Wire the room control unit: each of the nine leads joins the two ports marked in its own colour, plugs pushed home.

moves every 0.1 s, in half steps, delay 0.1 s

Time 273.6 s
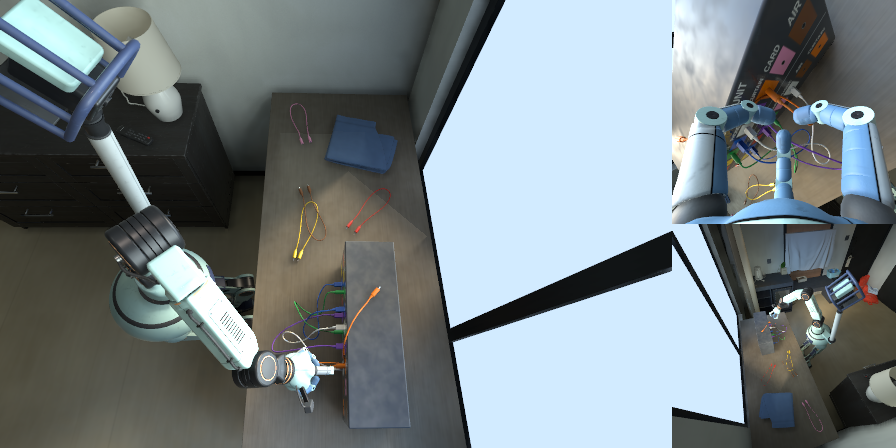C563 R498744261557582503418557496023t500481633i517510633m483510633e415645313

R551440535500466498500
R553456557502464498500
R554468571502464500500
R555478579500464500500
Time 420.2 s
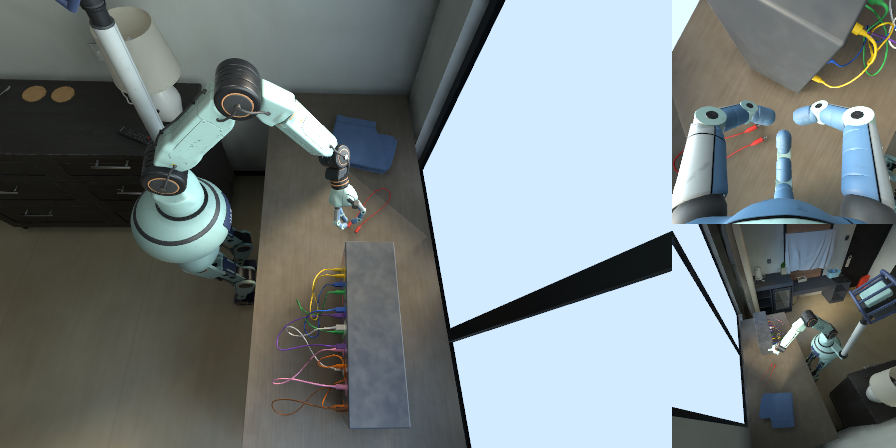C563 R519754379521584449403522497023t500481632i517510632m483510633e448638404

R531576569507512529500
R531580569510512531500
R529580568510512531500
R526578562509510529500
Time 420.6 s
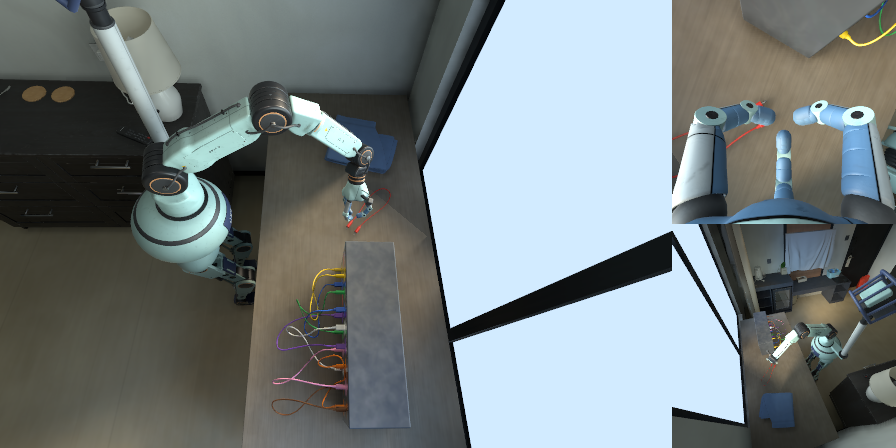C563 R525771395496588453400499506023t500481632i517510632m483510633e463660411

R520572553511508524500
R513564536510506519500
R506556519506504511500
R501544506
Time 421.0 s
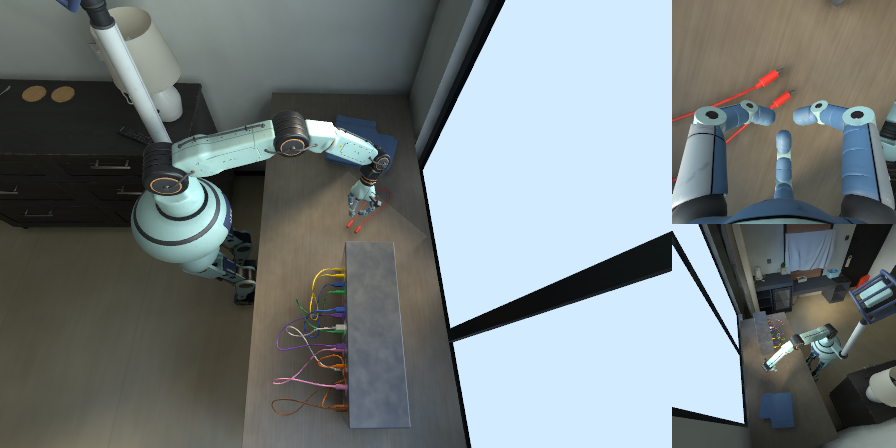C563 R528787407475588460403478512023t500481632i517510632m483510633e471688415

R500532500502502500500
R500516498
R500506498500500500500
hold
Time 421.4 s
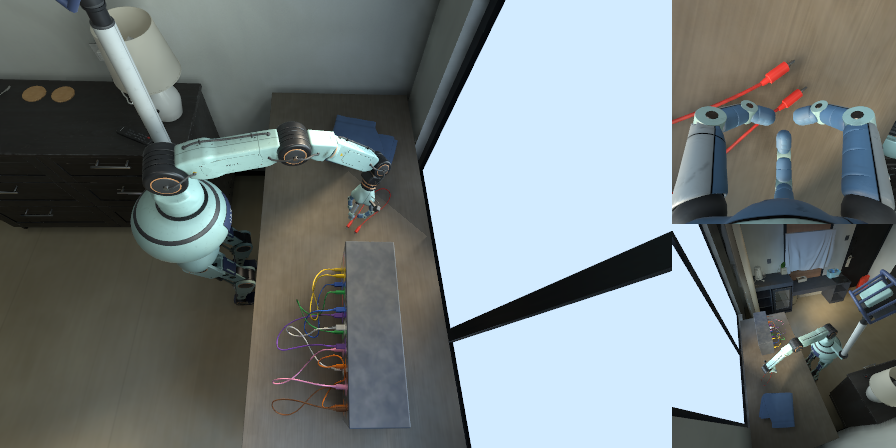C563 R528794408473588462404476513023t500481632i517510632m483510633e472696415

hold
R494516487
R487532476500502500500
R488534478
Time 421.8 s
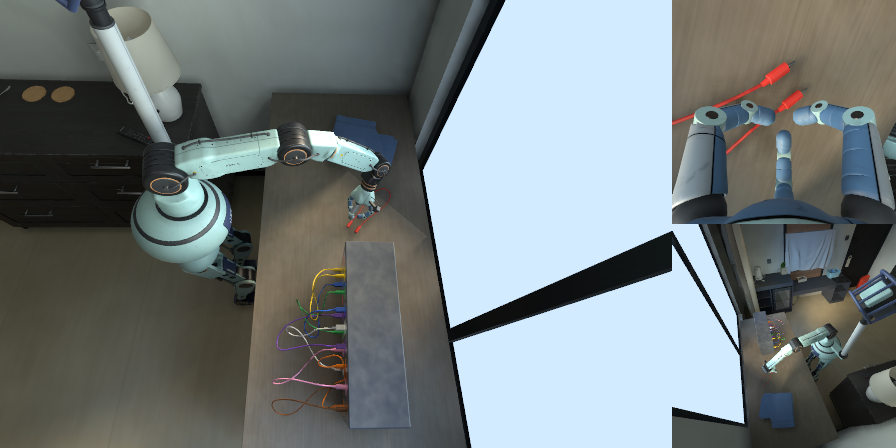C563 R528795407473588461404476513023t500481632i517510632m483510633e472696415

R491524485
R495516493
R498510498
R500508500
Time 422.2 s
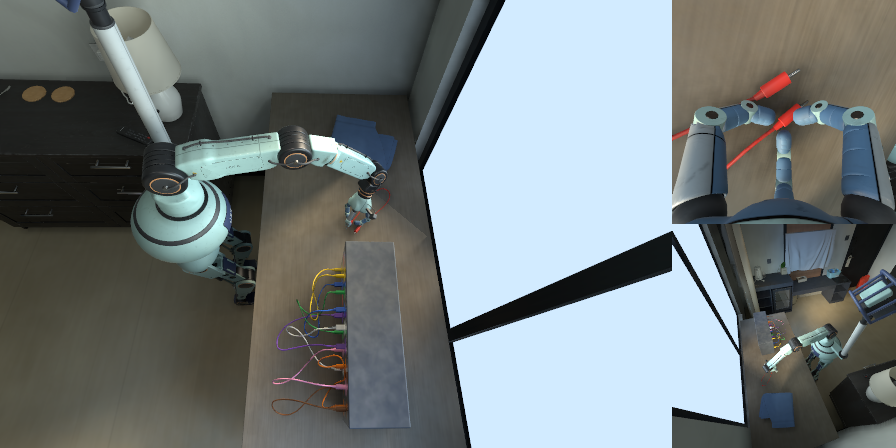C563 R526801403473588462404476514023t500481632i517510632m483510633e472698413

Rm500499500
Rt500499501
Rt500504501i496497500m503497500
hold
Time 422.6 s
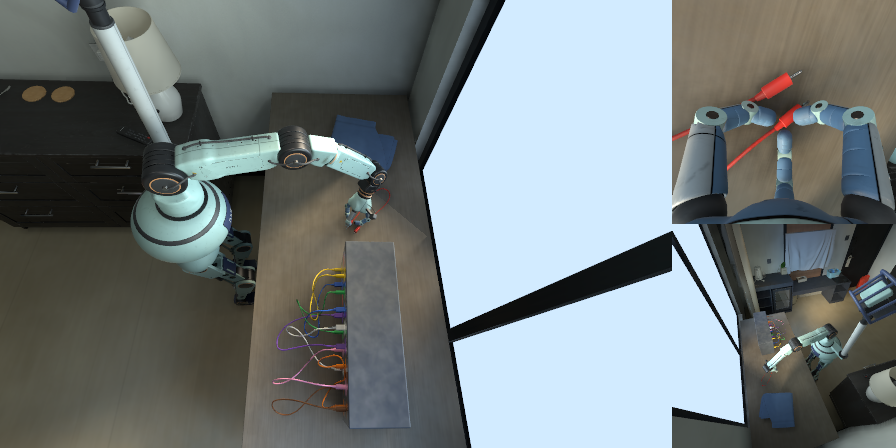C563 R526801403473588462404477514022t500482632i517510632m484510632e473698413

Rm503497501
Rt500504500i496497500m504498500
Rt500504500i496497500m504498500
Rt500504500i500500501m504498500
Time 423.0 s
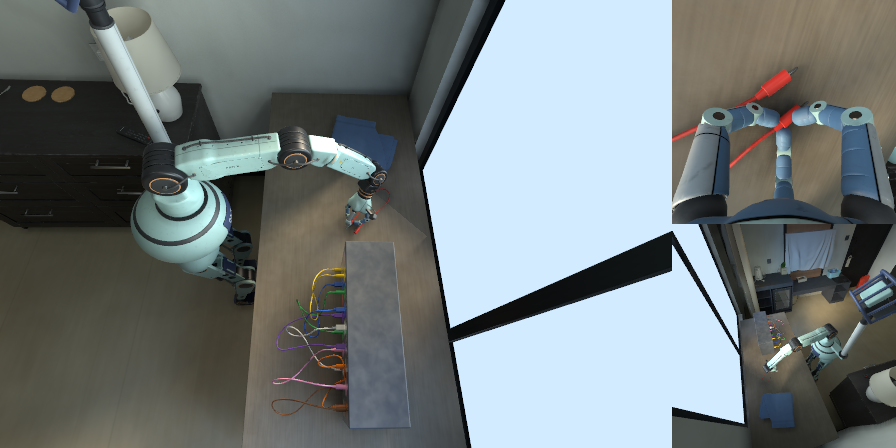C563 R526801403473588461404476514014t500488632i516509632m488507633e473698413

Rt500504500m499500500
Rt500501499i497498499m502499498
R498508500t500503497i493496496m506496495
Ri492495496
R498502500t500504497m507495496
